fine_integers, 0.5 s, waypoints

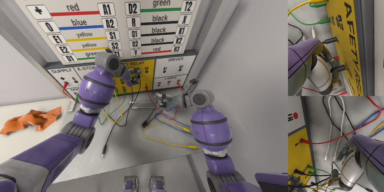R 437 -52 957, 35 93 -8, 5 -11 -99, 11, tips 17 29 107, 17 65 107, 7 43 74, -10 40 66. L 558 20 1005, 54 -78 -30, 9 -31 95, 0, tips 16 -35 106, 18 -56 108, 7 -45 62, -11 -44 56. Base. Head 0 52. Camera 135 0 1363, 62 0 -79, 0 -100 0
43690,-5238,95665,-16499,2296,-3431,1068,1746,2857,10686,1746,6539,10747,654,4311,7441,-1013,4019,6614,55843,1975,100518,18483,4740,4876,26,1648,-3524,10607,1850,-5605,10817,651,-4496,6247,-1082,-4380,5562,0,0,0,-5,9075

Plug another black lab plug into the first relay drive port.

43805,-5221,95606,-16503,2305,-3420,1104,1754,2792,10687,1775,6608,10790,652,4315,7410,-1015,4018,6622,56983,2239,100532,18468,4749,4932,0,2082,-5581,9334,2354,-3677,9414,651,-4499,6194,-1037,-4333,5506,17,-3,0,-2,9068
